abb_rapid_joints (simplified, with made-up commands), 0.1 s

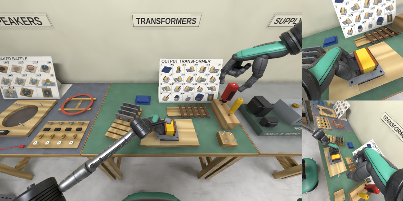R joints 38 63 -5 115 98 -94 -4, 397 -262 370, -13 12 -98, 71 71 0, 25, tips 15 19 124, 15 75 125, 6 43 74, -10 40 66, -21 39 60. L joints 19 19 -50 107 6 -63 66, 430 -55 55, 1 -42 -91, -100 -1 0, 21, tips 15 -22 125, 14 -71 126, 7 -45 63, -10 -43 56, -22 -42 51. Torso joints 344. Base. Head 0 42. Camera 100 0 584, 72 0 -70, 0 -100 0
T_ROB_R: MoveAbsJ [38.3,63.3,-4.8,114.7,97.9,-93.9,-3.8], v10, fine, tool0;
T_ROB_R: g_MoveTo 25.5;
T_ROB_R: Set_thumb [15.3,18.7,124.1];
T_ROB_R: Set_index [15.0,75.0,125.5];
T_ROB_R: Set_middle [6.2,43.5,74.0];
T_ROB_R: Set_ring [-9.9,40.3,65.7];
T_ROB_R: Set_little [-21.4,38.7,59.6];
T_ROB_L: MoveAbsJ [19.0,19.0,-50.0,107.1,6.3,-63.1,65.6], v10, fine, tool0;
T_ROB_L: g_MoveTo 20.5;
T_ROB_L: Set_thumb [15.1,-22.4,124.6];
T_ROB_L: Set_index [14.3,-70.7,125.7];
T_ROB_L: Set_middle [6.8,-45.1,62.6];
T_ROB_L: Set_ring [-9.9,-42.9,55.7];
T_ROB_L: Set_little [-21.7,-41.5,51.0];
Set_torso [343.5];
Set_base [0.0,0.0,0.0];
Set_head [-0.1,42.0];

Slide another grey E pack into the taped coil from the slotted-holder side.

T_ROB_R: g_MoveTo 25.2;
T_ROB_R: Set_thumb [15.4,19.0,124.0];
T_ROB_R: Set_index [14.8,74.8,125.5];
T_ROB_R: Set_middle [6.1,43.6,73.7];
T_ROB_R: Set_ring [-10.0,39.9,65.1];
T_ROB_R: Set_little [-21.2,38.8,59.7];
T_ROB_L: MoveAbsJ [19.0,19.0,-50.0,107.0,6.3,-63.0,65.6], v10, fine, tool0;
T_ROB_L: Set_thumb [15.1,-21.4,124.6];
T_ROB_L: Set_middle [6.8,-44.3,63.3];
T_ROB_L: Set_ring [-10.0,-42.7,56.1];
T_ROB_L: Set_little [-21.3,-41.4,51.5];
Set_base [-0.1,0.0,0.0];
